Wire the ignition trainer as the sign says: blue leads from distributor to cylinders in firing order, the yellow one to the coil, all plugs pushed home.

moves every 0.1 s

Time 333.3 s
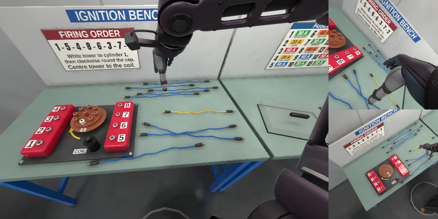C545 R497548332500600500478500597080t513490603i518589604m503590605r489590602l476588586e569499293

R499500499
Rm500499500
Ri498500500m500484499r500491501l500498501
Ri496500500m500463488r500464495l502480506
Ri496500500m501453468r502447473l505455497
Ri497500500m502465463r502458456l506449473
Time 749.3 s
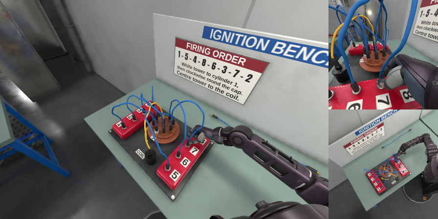C545 R528621324438577483470497595001t513528604i513548605m505536561r492534555l482533549e603591257

Rt501515495i502486495m500500497l501500498
Rr500500498l501500498
Rm500500497r500500498l500500498
R498503499500500499500t501518493i503483493r500500498l500500498
R497505500498500497500t503528487i505474486m500500497r500500498l500500498
R496507500497500494500t504531483i506471482r500500498
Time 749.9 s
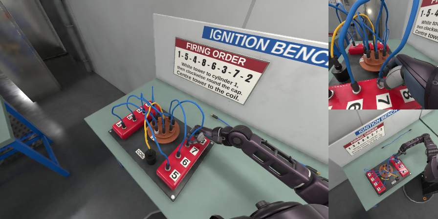C545 R527622324440578483471498596000t514529604i515547605m505537556r492534550l482533545e603591257

R497512501t503531483i505470481m500500498r500500498l500501498
R499517499t503531484i505469481m500501498r500501498
R500517499t503531484
hold
R499510499
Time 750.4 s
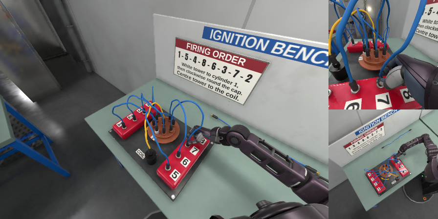C545 R527623325441579483471499596001t515529604i515547605m505538553r492535548l482534543e602592259

R498506499r500501499l500501500
R498503499t501523490i503478488m500500501r500500501l500500501
R499499500t499508498i500494497m500499504r500499503l500499503
R503497501t498491500i498511500m500500506r500498505l500499505
R508495503t499489500i498513500m500500504r500499506
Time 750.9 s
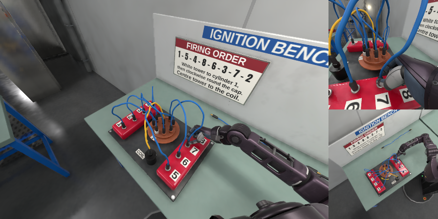C545 R528622325442580481470501596006t513526604i513552605m505537558r492533552l482533547e603591259

R515492505t499488500i499513500m500500502l500500503
R517490506t499495500i499506500m500500502
R512493505t500499500i500501500l500500502
R505497502m500500502
Rm500500502
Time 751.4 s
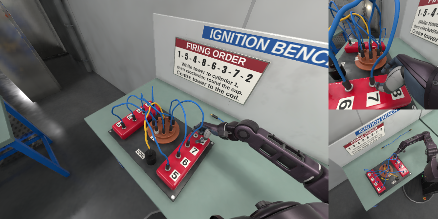C545 R534619327442580482470501596017t512518604i513561605m505537561r492533555l482533550e606585259

Ri500499500
hold
R506497504500503500500
R519493510500508500500
R531491516501513501500
R535493520501517501500
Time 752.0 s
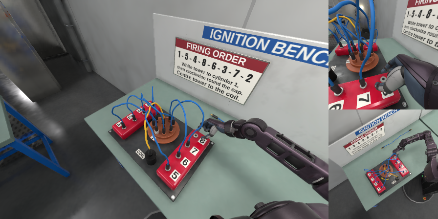C545 R540617330441579487479500598017t513519604i513560605m505537562r492533555l482533550e607583256

R536496523501519501500
R537498524500521501500
R540500526500521501500
R541502528500520501500
R541504530501520502500
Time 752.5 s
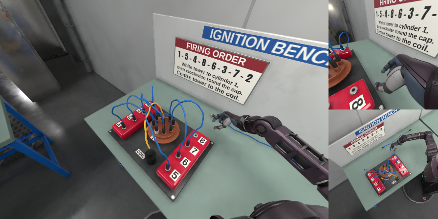C545 R562617345438578510516500599017t513519604i513560605m505537562r492533555l482533550e607584253

R539507531501520503500
R536510531501520503500
R533514531501520502500
R529517530501521501500
R526520530501521501500
